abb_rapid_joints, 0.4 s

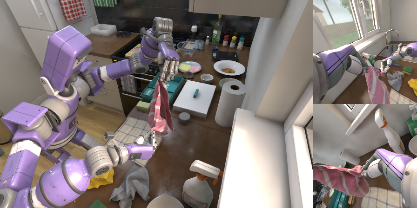R joints 116 65 -71 110 -76 36 -97, 556 -101 217, 0 97 -24, 96 -7 -27, 0, tips 15 42 125, 22 51 126, 4 46 125, -12 47 122. L joints 131 22 -38 64 95 -89 9, 568 40 382, -8 -47 -88, -68 67 -30, 0, tips 14 -42 124, 21 -49 125, 5 -50 126, -13 -47 121. Torso joints 370. Base. Camera 723 -506 754, -24 71 -66, 96 29 -5
T_ROB_R: MoveAbsJ [115.7,64.9,-71.1,109.9,-76.0,35.8,-97.1], vmax, fine, tool0;
T_ROB_R: g_MoveTo 0.0;
T_ROB_R: Set_thumb [14.7,42.4,124.6];
T_ROB_R: Set_index [21.9,51.0,125.9];
T_ROB_R: Set_middle [3.5,46.0,124.9];
T_ROB_R: Set_ring [-12.4,47.2,121.6];
T_ROB_L: MoveAbsJ [131.4,22.4,-38.4,64.0,95.2,-88.8,8.7], vmax, fine, tool0;
T_ROB_L: g_MoveTo 0.0;
T_ROB_L: Set_thumb [13.6,-41.6,124.3];
T_ROB_L: Set_index [21.3,-49.2,125.3];
T_ROB_L: Set_middle [4.8,-49.7,126.2];
T_ROB_L: Set_ring [-12.6,-46.7,121.4];
Set_torso [369.9];
Set_base [0.0,0.0,0.0];

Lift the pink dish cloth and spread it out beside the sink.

T_ROB_R: MoveAbsJ [119.5,63.1,-70.5,104.3,-71.2,46.6,-91.3], vmax, fine, tool0;
T_ROB_R: Set_thumb [20.1,81.1,102.4];
T_ROB_R: Set_index [17.9,25.6,112.9];
T_ROB_R: Set_middle [5.5,36.4,119.3];
T_ROB_R: Set_ring [-12.4,47.1,121.6];
T_ROB_L: MoveAbsJ [129.9,26.6,-40.0,71.4,90.3,-87.0,18.7], vmax, fine, tool0;
T_ROB_L: Set_thumb [20.6,-80.1,102.4];
T_ROB_L: Set_index [18.2,-24.7,112.1];
T_ROB_L: Set_middle [4.9,-37.0,119.1];
T_ROB_L: Set_ring [-12.6,-46.6,121.4];
